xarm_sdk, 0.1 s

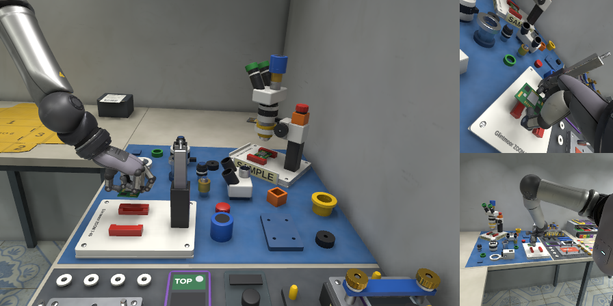R 337 -466 68, 6 2 -100, 31 -95 0, 21, tips 14 16 90, 14 62 92, 5 37 56, -8 35 50. Base. Camera -130 -769 413, 89 19 -42, 24 -97 7
arm.set_servo_cartesian([337.3, -466.0, 68.2, -180.0, -3.8, 17.9])
arm.set_gripper_position(224)
arm.move_thumb(13.7, 15.6, 90.5)
arm.move_index(14.1, 62.2, 91.8)
arm.move_middle(5.1, 36.7, 56.2)
arm.move_ring(-8.4, 34.8, 50.2)
base.move(0.0, 0.0, 0.0)

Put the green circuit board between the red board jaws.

arm.set_servo_cartesian([308.9, -481.8, 54.2, -180.1, -3.6, 17.8])
arm.set_gripper_position(183)
arm.move_thumb(13.6, 17.5, 89.6)
arm.move_index(14.6, 58.1, 90.7)
arm.move_middle(5.1, 36.7, 56.1)
arm.move_ring(-8.4, 34.8, 50.1)
base.move(0.2, -0.2, 0.0)
